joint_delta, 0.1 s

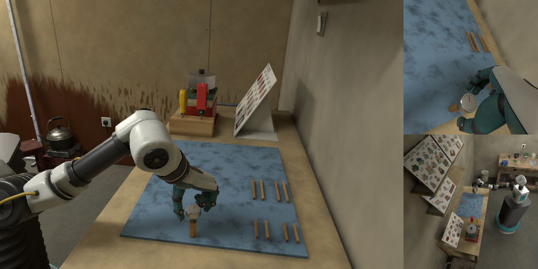R joints 54 34 76 43 -91 -22, 619 -443 88, 0 0 -100, 95 30 0, 50, tips 15 14 124, 24 79 125, 6 79 125, -10 40 66, -22 40 59. Torso joints 248. Base. Camera 443 -940 505, 33 86 -40, 94 -34 3

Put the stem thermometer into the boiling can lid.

R500500500500501500491t500506500i500495500m500496500r500500500l500500500 B500500500
